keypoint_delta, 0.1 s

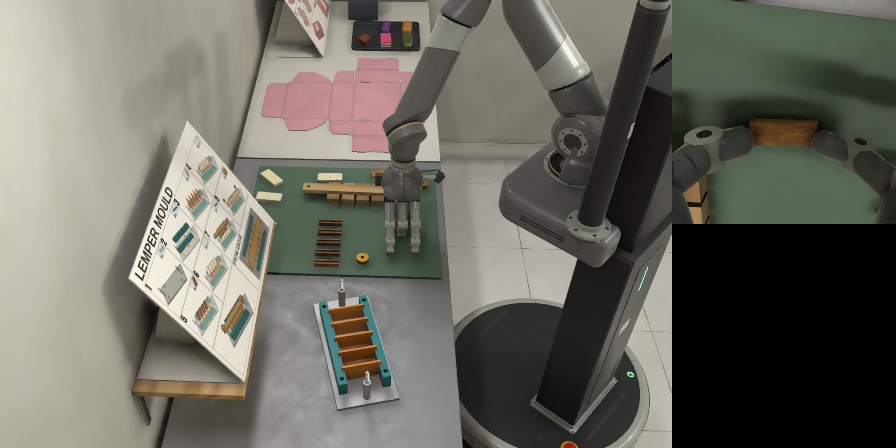R 140 1244 1356, 0 100 -3, -1 -3 -100, 47, tips 0 -37 161, 30 115 164, 0 34 164, -30 114 166. Base. Camera 1269, -1 68 74, 100 2 0

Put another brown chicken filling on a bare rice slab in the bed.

R500492500499500485500501514t500502500i500496503m500496498r500503498 B500500500
